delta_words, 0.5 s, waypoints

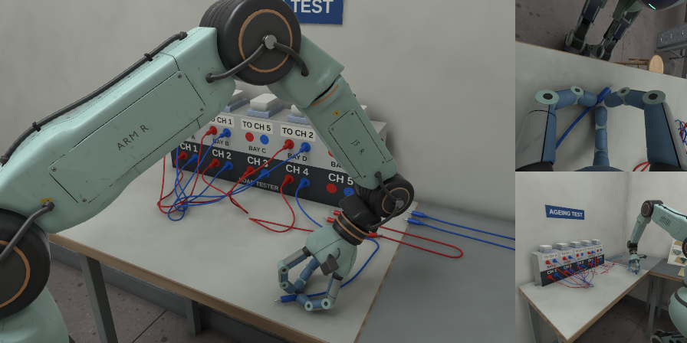R 48 536 596, -61 79 -12, -56 -31 77, 13, tips 0 -16 130, 12 7 129, -12 7 129. Base. Camera 546, -1 43 90, 100 3 0

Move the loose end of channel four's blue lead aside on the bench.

R down 10 tipaway 0 open 2t500502503i500500504m500499504 B500500500
